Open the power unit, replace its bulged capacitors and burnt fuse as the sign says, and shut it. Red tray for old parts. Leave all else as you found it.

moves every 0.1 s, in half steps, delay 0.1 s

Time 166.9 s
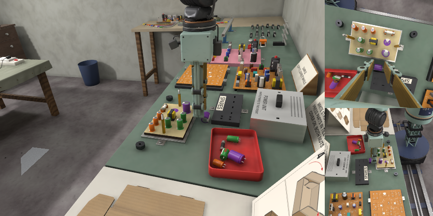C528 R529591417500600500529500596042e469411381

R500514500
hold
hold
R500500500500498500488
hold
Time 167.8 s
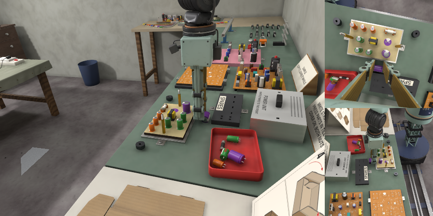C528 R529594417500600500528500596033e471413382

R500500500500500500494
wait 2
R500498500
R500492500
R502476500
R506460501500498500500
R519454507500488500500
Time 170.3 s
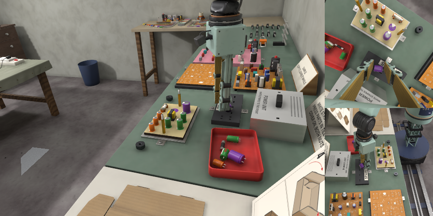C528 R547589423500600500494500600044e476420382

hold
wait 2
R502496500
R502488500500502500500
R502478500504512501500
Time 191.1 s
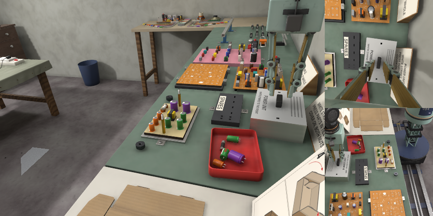C528 R587575408500600500591500459035e491434368

R500506500
R500514500
R500520500
R500524500
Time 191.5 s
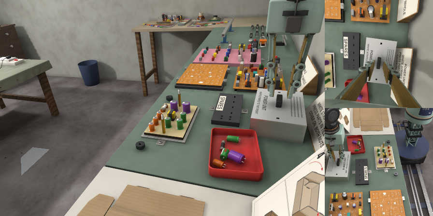C528 R587576408500600500591500459035e491435368

R500524500
R500520500
R500514500
hold
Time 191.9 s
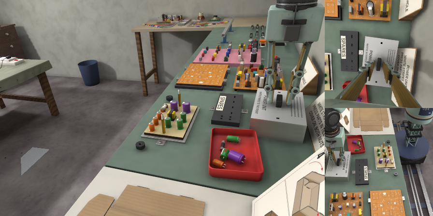C528 R587581408500600500591500459035e492437369

hold
hold
R500500500500500500473
hold
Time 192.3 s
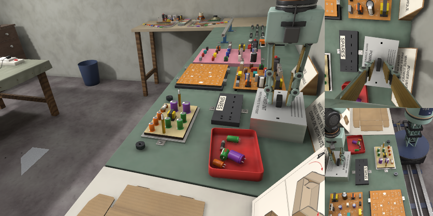C528 R587582408500600500591500459035e492438369

hold
hold
hold
hold
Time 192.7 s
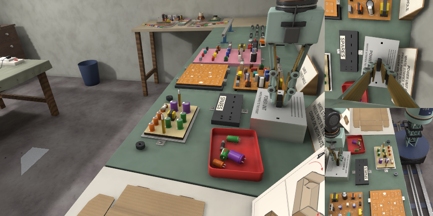C528 R587582408500600500591500459016e492438369

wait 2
R500494500
R500484500
R500462500
R500440500
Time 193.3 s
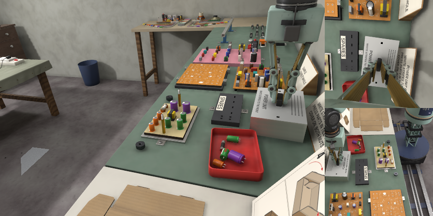C528 R587580408500600500591500459015e492437369

R498418500
R496406501
R482408503
R464426504
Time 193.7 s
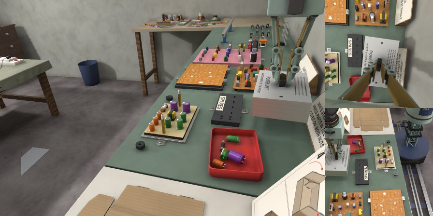C528 R586563408501600501591499459015e488428367

R434454507498498502500
R410474509498496502500
R394490509498496502500
R390494510
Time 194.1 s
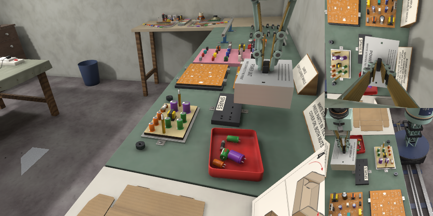C528 R571554410502600501592499460015e478413367

R388498510499496504500
R386500511
R388498510499496504500
R388498510
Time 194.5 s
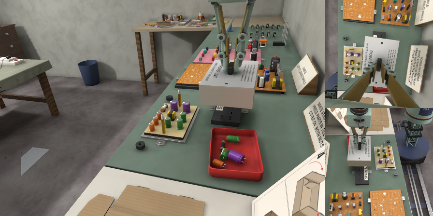C528 R548554412502600501593498462015e465398369

R388498510499496506500
R388498510
R390500510499496506500
R394506511
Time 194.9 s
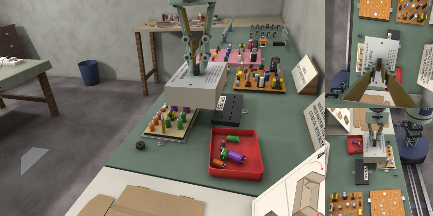C528 R524554414502600501593498464015e453387371

R412522508499498504500
R436540506499498504500
R464560504
R484568503
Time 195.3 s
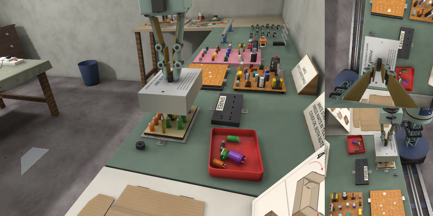C528 R507560416501600500594499466015e446382374

R496560501
R500544500
R500526498
R500516498
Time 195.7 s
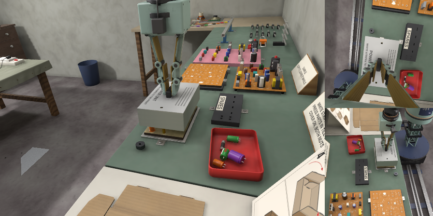C528 R506572416500600500594500466015e451390378

R500506500
R500500500
hold
hold
R500500500
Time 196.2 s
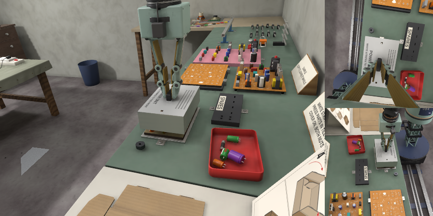C528 R506574416500600500594500466015e452391379

R500502500
R500506500
R500508500
R500514500
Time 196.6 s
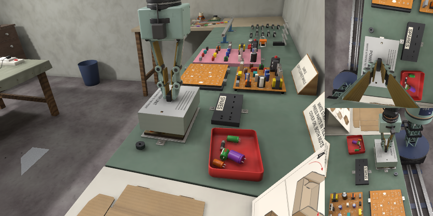C528 R506575416500600500594500466015e453391379

R500516500
R500518500
R500514500
R500510500
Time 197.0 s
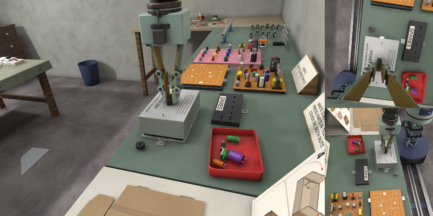C528 R506578416500600500594500466015e454393380

R500506500
hold
hold
hold
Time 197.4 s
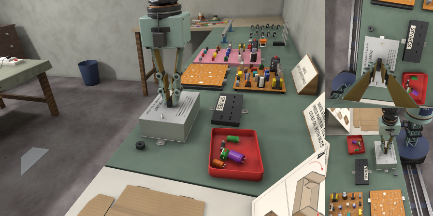C528 R506580416500600500594500466015e455394381

R500500500500500500519
hold
hold
hold
hold
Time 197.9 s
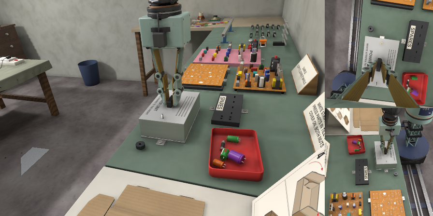C528 R506580416500600500594500466027e455395381

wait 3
R500498500
R500492500
R498480498
R495468493500502500500
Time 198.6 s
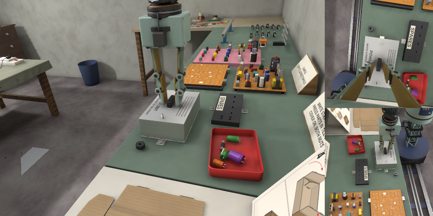C528 R506579416500600500594500466035e455394381

R484464478500508500500
R471470462500516500504
R456482444500524500500
R446492432498530502500
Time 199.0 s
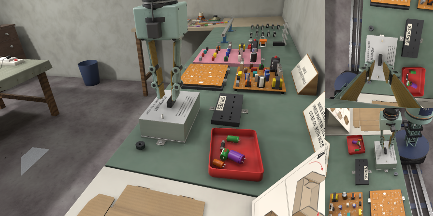C528 R503572412501600501592500461035e451388376

R441498423498532502500
R440500421498532502500
R443504424498532502500
R448514432498528502500
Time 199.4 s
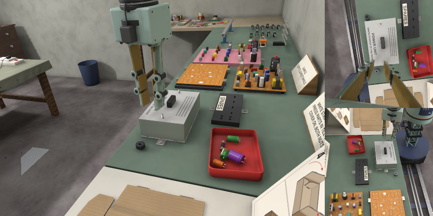C528 R491571397501600501581500441039e447381369

R461536450496520503500
R476556467496514503500
R490570486
R495566495
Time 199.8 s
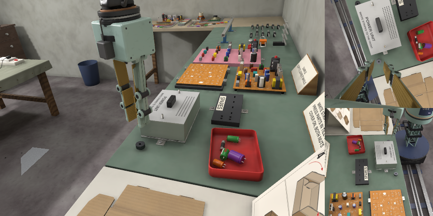C528 R483578385501600501570500429039e450382366

R500552500
R500536500
R500522500
R500514502
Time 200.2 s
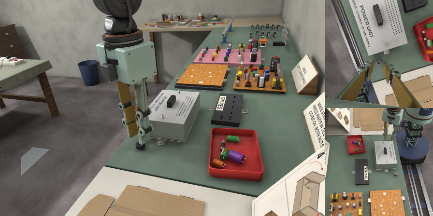C528 R483589385500600500570500428039e457390370

hold
hold
hold
R500502498500500500497
R500504498
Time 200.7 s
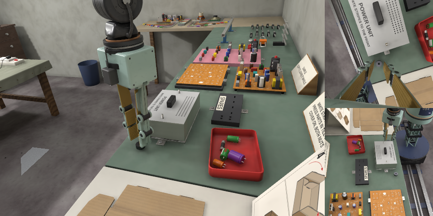C528 R483591385500600500570500428039e458392371

R500510500
R498514500
R500518500
R500518498
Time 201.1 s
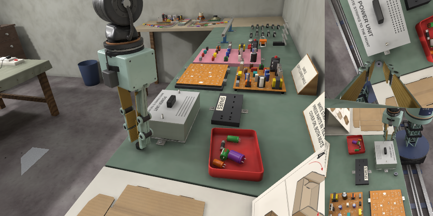C528 R482593385500600500570500428036e460393372

R500514500
R500510500
hold
hold
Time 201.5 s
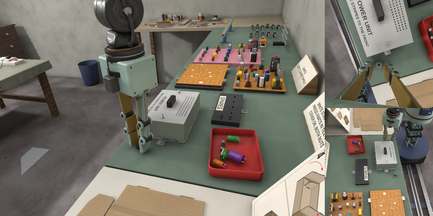C528 R482596385500600500570500428036e461396373

hold
R500500500500500500479
hold
hold
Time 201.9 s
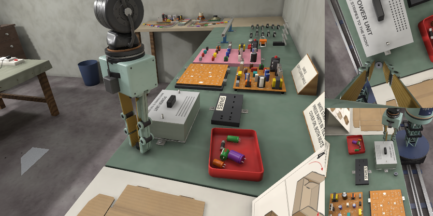C528 R483596385500600500570500428036e462396373

hold
hold
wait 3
R498496500
R498490500
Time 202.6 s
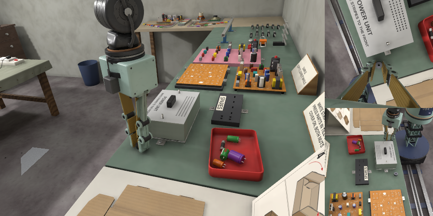C528 R483596385500600500570500428025e462396373

R500472500
R502454500
R504432501
R511422508
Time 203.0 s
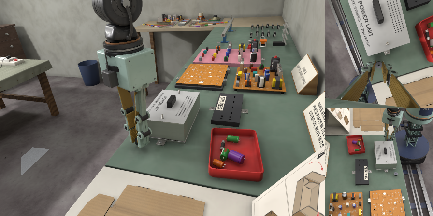C528 R482591385500600500570500428025e458391371

R530428521
R548444533
R564464544
R566478546
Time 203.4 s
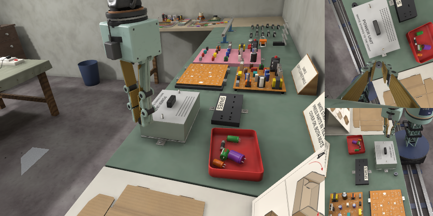C528 R488576388500600500570500428025e450382367

R553494536
R532504523
R516508510
R505510503
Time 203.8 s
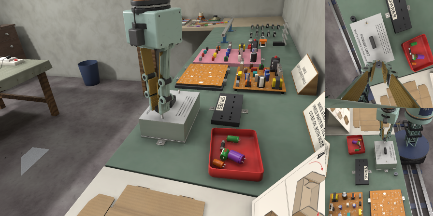C528 R499574396499600499570500428025e452385369

R500506500
hold
hold
R500502500
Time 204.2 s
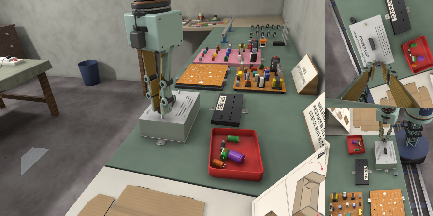C528 R499575396500600500570500428025e452385369

hold
R500506500
R500510500
R500514500
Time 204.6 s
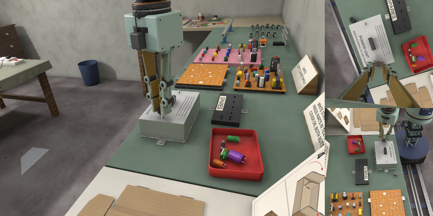C528 R499576396500600500570500428025e453386369

R500514500
R500510500
R500508500
hold
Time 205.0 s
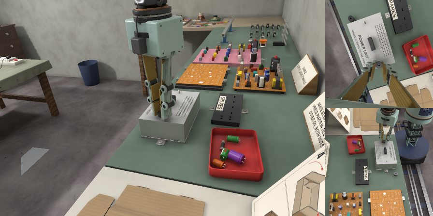C528 R499578396500600500570500428025e454388370

hold
R500502500500528500500
R500502500500556500500
R500502500500568500500
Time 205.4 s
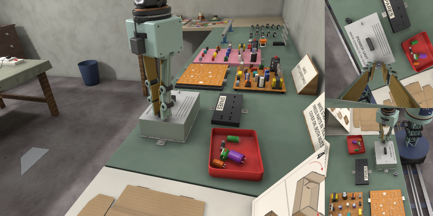C528 R499578396500600500560500420025e455388370

R500502500500568500500
R500502500500570500500
R500502500500570500500
R500502500500570500500
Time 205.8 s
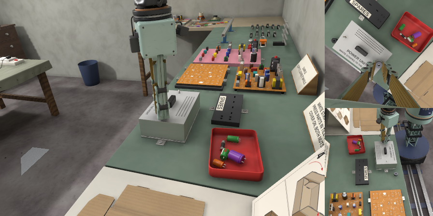C528 R499578396500600500514500401025e455388370

R500502500500564500510
R500502500500540500504
hold
R500500500500502500500
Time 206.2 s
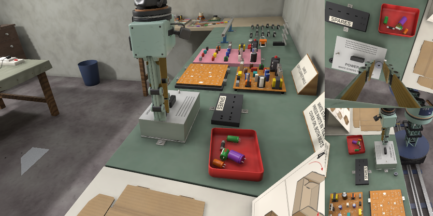C528 R499579396500600500477500403035e455388370

R500500500
hold
R498500500
R483502505
R467504508
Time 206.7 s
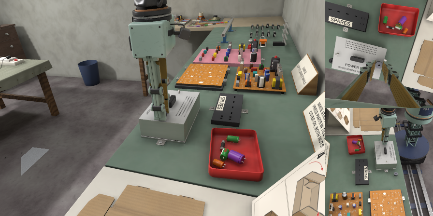C528 R499579396500600500477500403029e455388370

R472502503
R491500493
R518500489
R537500488
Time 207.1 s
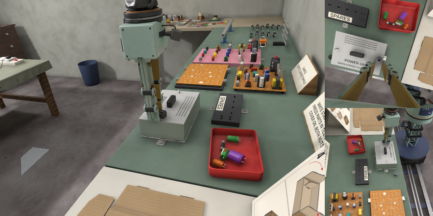C528 R495579397500600500477500403030e453387372

R548500484
R544500487
R530500497
R511500508
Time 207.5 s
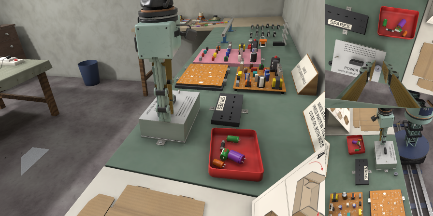C528 R503579395499600500477500403029e457389369

R486500514
R468500513
R456500513
R456500513
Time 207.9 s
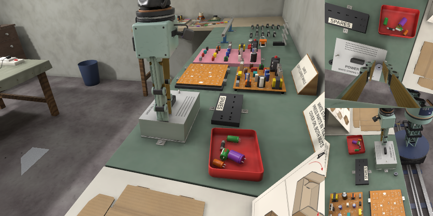C528 R500579397500600500477500403030e456389370

R470500503
R488500490
R514500486
R534500486
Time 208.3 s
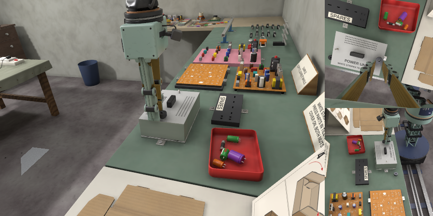C528 R495579397500600500477500403030e453387372

R546500486
R544500487
R530500499
R511498508
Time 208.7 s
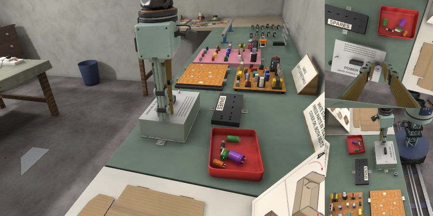C528 R503579395499600500477500403029e457389369

R486498514
R467500511
R456500513
R456500513
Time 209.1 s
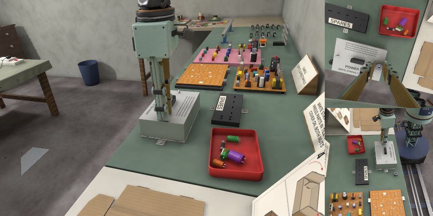C528 R500579397500600500477500403030e456389370

R470500503
R488500490
R514500486
R534500486
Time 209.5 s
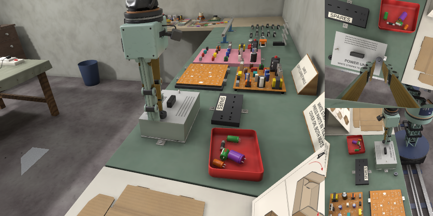C528 R495579397501600500477500403030e453387372

R546500486
R544500487
R530500497
R511500508
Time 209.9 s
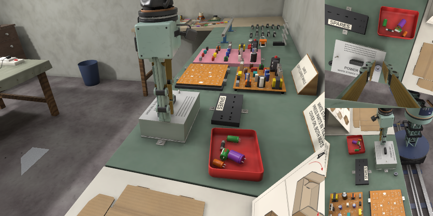C528 R503579395499600500477500403029e457389369

R486500514
R466500514
R456500513
R456500513
